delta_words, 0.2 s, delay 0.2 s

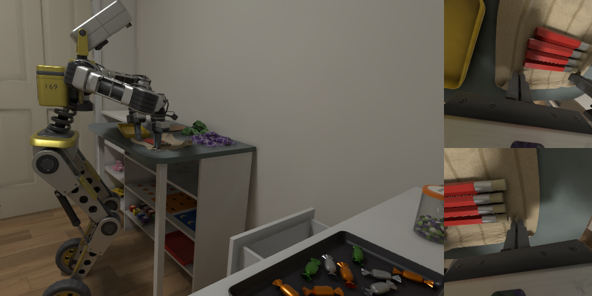R -271 328 1342, 1 100 0, 77 0 -64, 2. L -388 321 1458, 16 97 -20, 65 -26 -72, 2. Base. Camera 1142, 2 23 97, 100 -7 0

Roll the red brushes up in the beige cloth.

R left 1 near 2 cw 1 tipleft 1 open 3 L up 2 tipaway 1 open 3 B500500500
